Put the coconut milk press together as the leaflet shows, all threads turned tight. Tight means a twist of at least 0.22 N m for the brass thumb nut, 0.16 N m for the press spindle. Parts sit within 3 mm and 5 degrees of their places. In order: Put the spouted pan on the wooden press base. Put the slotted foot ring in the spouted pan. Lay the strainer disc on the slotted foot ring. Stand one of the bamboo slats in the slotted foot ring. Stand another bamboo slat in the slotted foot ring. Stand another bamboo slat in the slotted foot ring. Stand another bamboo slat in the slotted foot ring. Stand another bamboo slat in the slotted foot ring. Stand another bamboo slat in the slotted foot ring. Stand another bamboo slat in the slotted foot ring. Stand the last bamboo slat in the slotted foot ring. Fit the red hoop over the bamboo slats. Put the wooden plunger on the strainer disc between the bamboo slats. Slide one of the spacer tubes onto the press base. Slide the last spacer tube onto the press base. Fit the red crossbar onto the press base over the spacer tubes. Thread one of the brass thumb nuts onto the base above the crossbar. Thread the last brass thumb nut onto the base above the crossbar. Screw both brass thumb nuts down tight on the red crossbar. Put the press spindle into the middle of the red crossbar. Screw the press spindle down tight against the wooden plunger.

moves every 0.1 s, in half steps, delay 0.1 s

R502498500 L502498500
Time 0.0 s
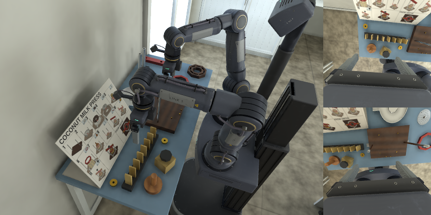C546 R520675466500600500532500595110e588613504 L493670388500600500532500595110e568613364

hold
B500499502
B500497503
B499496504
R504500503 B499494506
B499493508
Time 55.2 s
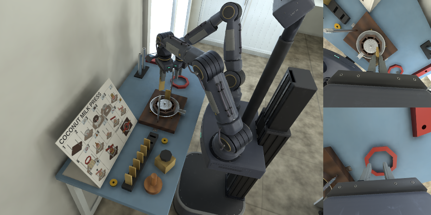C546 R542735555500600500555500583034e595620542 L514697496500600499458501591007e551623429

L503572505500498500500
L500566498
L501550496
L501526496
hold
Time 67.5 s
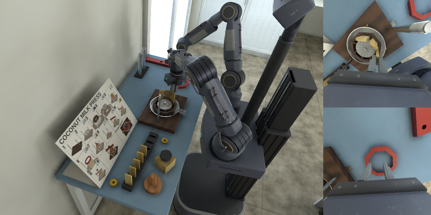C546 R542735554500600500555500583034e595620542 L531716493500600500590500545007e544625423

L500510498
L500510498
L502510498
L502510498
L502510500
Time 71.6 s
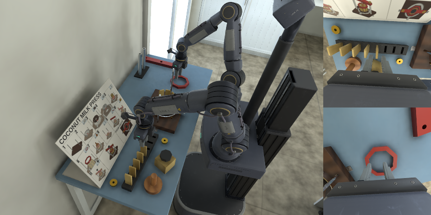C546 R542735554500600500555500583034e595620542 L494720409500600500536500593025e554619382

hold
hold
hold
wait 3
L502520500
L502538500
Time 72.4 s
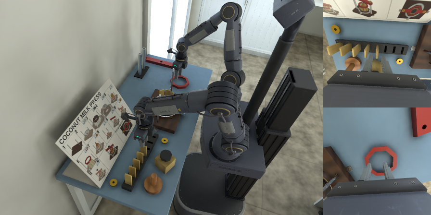C546 R542735554500600500555500583034e595620542 L494721409500600500535500594025e554619382

L500544500e472516499
L500538500500500500500
L502522498
hold
hold
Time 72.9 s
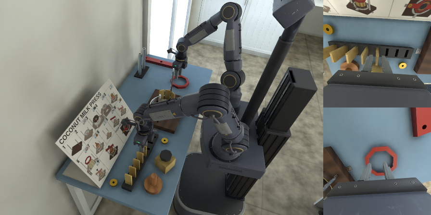C546 R542735554500600500555500583034e595620542 L494730409500600500535500594025e549622382

L502500500500500500475
hold
hold
hold
hold
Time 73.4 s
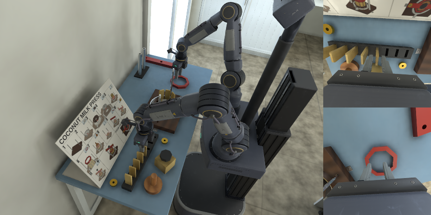C546 R542735554500600500555500583034e595620542 L494730410500600500535500594019e549622382

hold
hold
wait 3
L502476500
L502454502500502500500
L503448519500510500500
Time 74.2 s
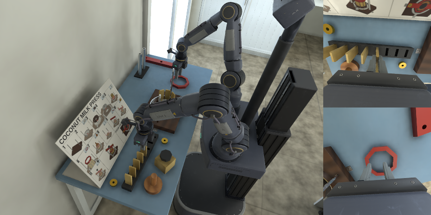C546 R542735554500600500555500583034e595620542 L494728410500600500535500594007e550622382

L504456539500522500500
L504460572500538500500
L504462598500550500500
L502462612500556500500
L498460619500562500500
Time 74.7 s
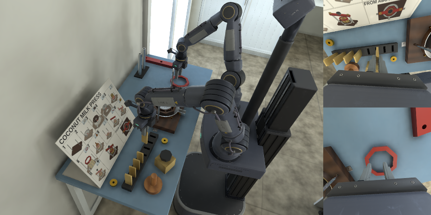C546 R542735554500600500555500583034e595620542 L494716424500600500559500581007e551620385

L498460623500562500500
L498460623500562500500
L504460620500562500500
L512460624502564500500
L525464618502564500500
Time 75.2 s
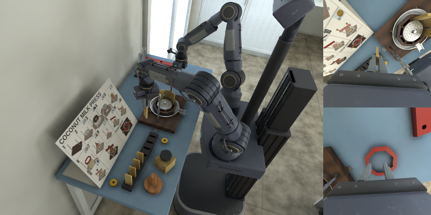C546 R542735554500600500555500583034e595620542 L494706458501600499594500535007e541624400

L536464611502562500500
L546466599502558502500
L551474583500550500500
L543494560500538500500
L529516535502524500500
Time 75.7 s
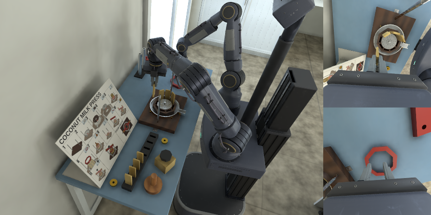C546 R542735554500600500555500583034e595620542 L506697489500600499597499476007e538629419

L516546515502512500500
L508568503
L502572498e477522504
L501556496
L501530496
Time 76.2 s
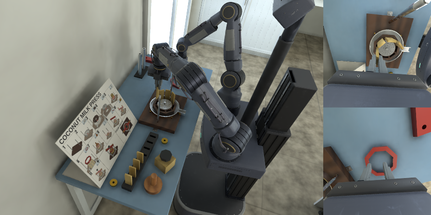C546 R542735554500600500555500583034e595620542 L509711492500600500595500468007e534633421

hold
hold
hold
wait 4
L502502498
L502506498
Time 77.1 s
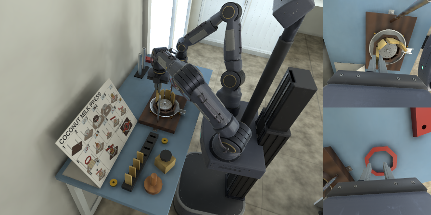C546 R542735554500600500555500583034e595620542 L508714492500600500595500468007e534633421

L501510496
L501510496
L501510496500498500500
L500510498
L500510498
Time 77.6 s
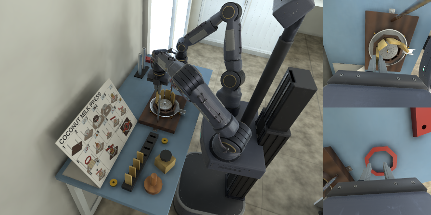C546 R542735554500600500555500583034e595620542 L508716492500600500595500469007e533634421

L500510498
L501510496
L502510498
L502510498
L500510498
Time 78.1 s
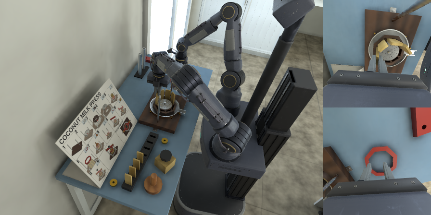C546 R542735554500600500555500583034e595620542 L508720492500600500595500469007e532635422

L500510498
L502510498
hold
hold
L500498498
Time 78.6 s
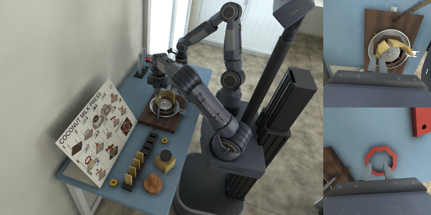C546 R542735554500600500555500583034e595620542 L508722492500600500595500469007e532635422

hold
hold
hold
L502498498500500500515
hold
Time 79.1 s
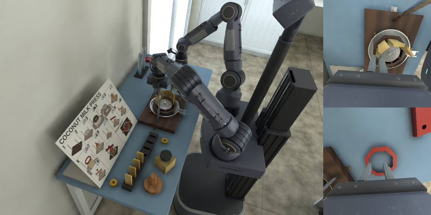C546 R542735554500600500555500583034e595620542 L508722492500600500595499469007e532636422

hold
hold
hold
hold
hold
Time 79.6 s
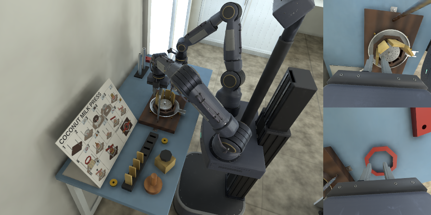C546 R542735554500600500555500583034e595620542 L508722492500600499595499469022e532636422

hold
hold
hold
L500480498502500500500
L499462496
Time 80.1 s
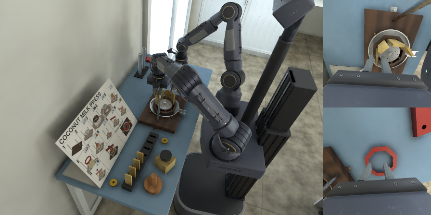C546 R542735554500600500555500583034e595620542 L508721492500600500595499469022e532636422

L494454487502494500500
L484458473500486500500
L468468450500474500500
L457480428500462500500
L453482407500452500500
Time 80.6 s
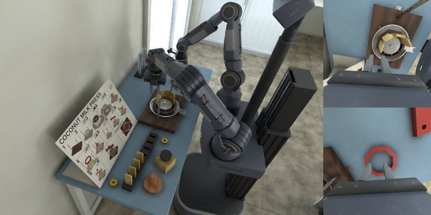C546 R542735554500600500555500583034e595620542 L502711482500600501599500487022e535631414

L453484391500446500500
L465490383500444500500
L476498378500444500500
L487508380500446500500
L494516379500446500500
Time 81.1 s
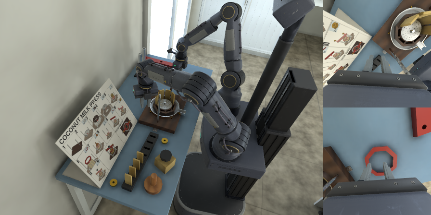C546 R542735554500600500555500583034e595620542 L493709454500600501594500534022e540625399

L500522380500446500500
L502526381498446500500
L504528379498446500500
L503526381500446500500
L498524388500448500500
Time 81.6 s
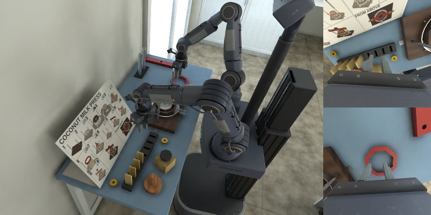C546 R542735554500600500555500583034e595620542 L492716422500600501565500576022e550621385

L495524396500452500503
L495520418500464500500
L497512445500476500500
L498504473498488500500
L500500490
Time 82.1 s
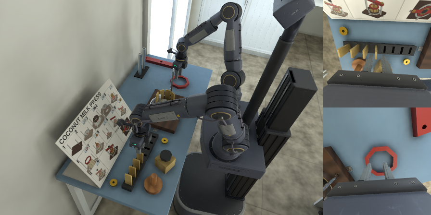C546 R542735554500600500555500583034e595620542 L490721400500600501536499593025e554621379

hold
L502498500500500500500
hold
hold
hold
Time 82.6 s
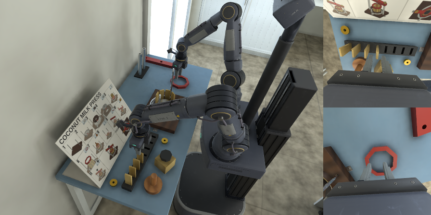C546 R542735554500600500555500583034e595620542 L490721400500600500535500594025e554621379

hold
hold
hold
hold
hold
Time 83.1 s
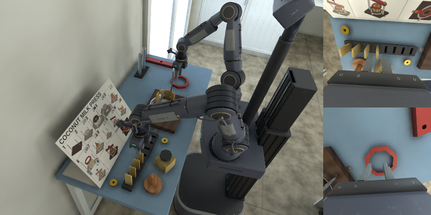C546 R542735554500600500555500583034e595620542 L490721400500600500535500594025e554621379

hold
L502518500
L502534500
L502540500500502498500
L502534500
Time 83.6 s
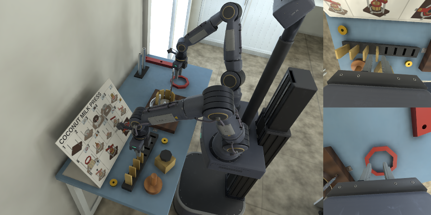C546 R542735554500600500555500583034e595620542 L490726400500600500535500594025e551622379

L502520498500500500500
hold
hold
L502498500500500500475
hold
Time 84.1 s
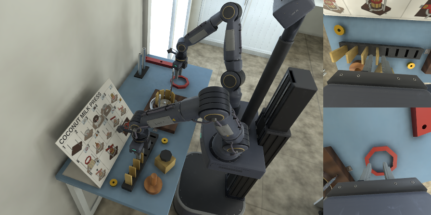C546 R542735554500600500555500583034e595620542 L490730400501600500536499593025e549623380

hold
hold
hold
hold
hold
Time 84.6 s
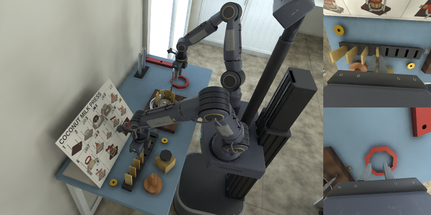C546 R542735554500600500555500583034e595620542 L490730400501600500536499593007e549623380

hold
hold
hold
hold
L502478500
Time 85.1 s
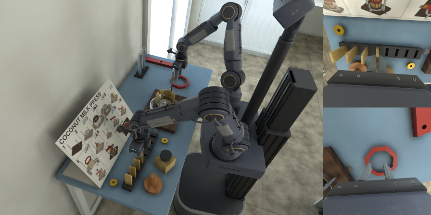C546 R542735554500600500555500583034e595620542 L490730400501600500536499593007e549623380

L506458503500502500500
L516452511500508502500
L533460524500518500500
L553464545500532500500
L568466564500542500500
